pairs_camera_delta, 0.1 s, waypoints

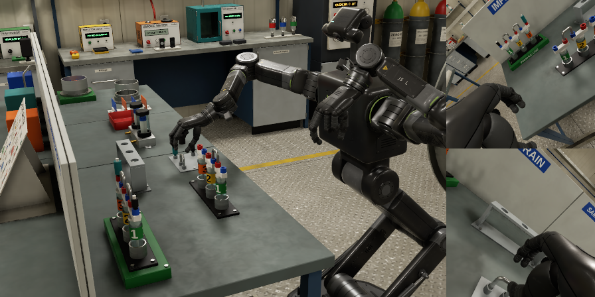R -147 -4 1765, -36 91 19, -86 -24 -45, 31, tips 15 24 125, 24 70 126, 7 70 125, -10 40 66, -22 39 59. L 280 -31 1310, 3 93 36, 93 -16 34, 56, tips 15 -11 125, 24 -82 125, 7 -82 125, -10 -40 66, -21 -39 60. Base. Camera 706, -3 -93 -36

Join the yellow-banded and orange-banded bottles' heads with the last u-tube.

R: position x=+0 y=+4 z=+1 grip=-4 thumb thumb_x=+0 thumb_y=+3 thumb_z=+0 index index_x=+0 index_y=-4 index_z=+0 middle middle_x=+0 middle_y=-3 middle_z=+0 ring ring_x=+0 ring_y=+0 ring_z=+0 little little_x=+0 little_y=+0 little_z=+0 | L: position x=+0 y=+1 z=-1 rotation rx=-0.2 ry=+0.2 rz=+0.3 grip=+1 thumb thumb_x=+0 thumb_y=+0 thumb_z=+0 index index_x=+0 index_y=-1 index_z=+0 middle middle_x=+0 middle_y=+0 middle_z=+0 ring ring_x=+0 ring_y=+0 ring_z=-1 little little_x=+0 little_y=+0 little_z=+0 | base forward=+0 left=+0 turn_left=+0.0
